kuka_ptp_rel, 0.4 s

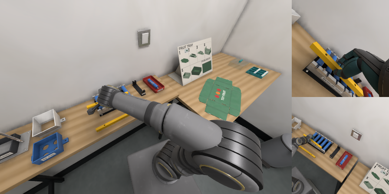R joints -26 -18 11 121 -33 33 48, 408 209 92, 25 5 -97, 95 19 26, 9, tips 13 27 104, 18 48 105, 3 49 105. Torso joints 357. Camera 14 131 479, 64 -24 -73, -35 -94 0

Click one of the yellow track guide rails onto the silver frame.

PTP_REL {A1 1.80, A2 17.08, A3 -5.88, A4 -17.28, A5 10.42, A6 -2.57, A7 -16.60}
GRIP(0.0)
